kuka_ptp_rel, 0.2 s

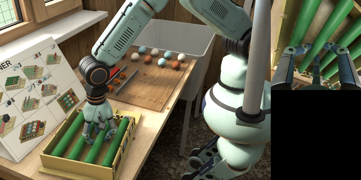R joints -48 42 90 -6 43 42, 355 424 49, 0 2 -100, 98 18 0, 40, tips 0 -23 147, 25 18 149, -25 18 148. Torso joints 291. Base. Camera -12 955 650, 34 -77 -55, -91 -41 0

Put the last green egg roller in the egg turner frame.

GRIP(25.1)
SET_thumb({thumb_x 0.0, thumb_y -7.5, thumb_z 1.5})
SET_index({index_x 3.7, index_y 4.3, index_z 0.5})
SET_middle({middle_x -4.2, middle_y 3.9, middle_z 0.9})
